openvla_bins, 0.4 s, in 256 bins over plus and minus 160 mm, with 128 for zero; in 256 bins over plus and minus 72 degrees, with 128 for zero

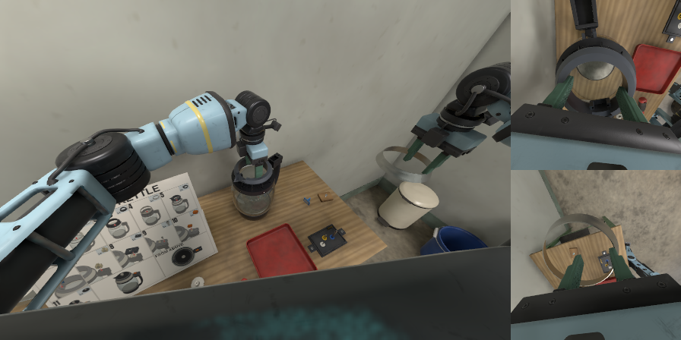R 450 -19 487, 1 69 72, 35 67 -65, 46. L -7 -3 579, 1 70 71, 38 66 -65, 75. Base. Camera 637, 0 -70 -72

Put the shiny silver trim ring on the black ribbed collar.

128 128 128 128 128 128 106 128 128 126 128 128 128 255 128 128 128
